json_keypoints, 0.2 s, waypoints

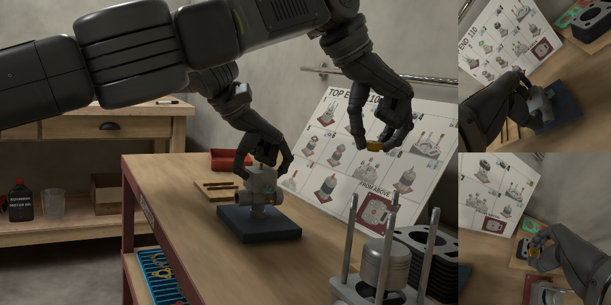R 733 -127 212, 0 0 -100, 100 -8 0, 19, tips 14 29 124, 23 63 125, 5 64 125, -10 43 55, -22 42 51. L 602 34 103, 0 0 -100, -98 -19 0, 34, tips 14 -14 112, 15 -80 113, 6 -45 63, -11 -42 56, -22 -42 51. Base. Camera 390 -718 329, 19 96 -22, 98 -18 6
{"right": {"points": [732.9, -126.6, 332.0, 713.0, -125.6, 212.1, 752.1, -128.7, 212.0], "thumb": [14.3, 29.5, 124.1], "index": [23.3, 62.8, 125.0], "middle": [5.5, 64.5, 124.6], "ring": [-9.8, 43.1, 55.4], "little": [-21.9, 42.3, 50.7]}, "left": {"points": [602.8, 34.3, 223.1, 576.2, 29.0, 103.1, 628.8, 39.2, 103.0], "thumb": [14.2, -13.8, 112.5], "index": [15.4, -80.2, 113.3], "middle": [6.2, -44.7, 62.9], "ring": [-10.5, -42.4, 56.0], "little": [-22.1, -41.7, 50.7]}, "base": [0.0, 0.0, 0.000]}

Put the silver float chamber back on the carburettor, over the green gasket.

{"right": {"points": [733.0, -126.4, 332.2, 720.4, -125.9, 212.3, 744.9, -127.8, 212.2], "thumb": [15.2, 43.5, 120.2], "index": [22.3, 56.4, 123.0], "middle": [5.8, 57.0, 121.6], "ring": [-9.9, 43.3, 55.1], "little": [-21.6, 42.3, 50.8]}, "left": {"points": [602.9, 34.6, 222.8, 575.4, 29.2, 102.9, 629.8, 39.8, 102.7], "thumb": [15.4, -13.0, 115.0], "index": [15.4, -82.0, 116.5], "middle": [6.1, -44.7, 62.8], "ring": [-10.3, -42.3, 56.2], "little": [-21.7, -41.7, 50.6]}, "base": [0.0, -0.1, 0.000]}
